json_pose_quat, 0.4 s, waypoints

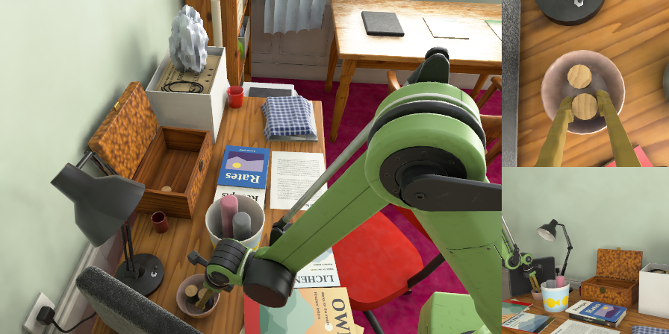R 700 -171 54, 30 -8 -95, -24 -97 0, 32. Camera 536 238 1006, 7 -69 -72, -100 -10 0
{"arm": {"position": [0.700, -0.171, 0.054], "rotation": [0.020, 0.980, -0.119, 0.157], "gripper": 0.032}}

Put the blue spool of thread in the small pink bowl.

{"arm": {"position": [0.700, -0.171, 0.043], "gripper": 0.047}}
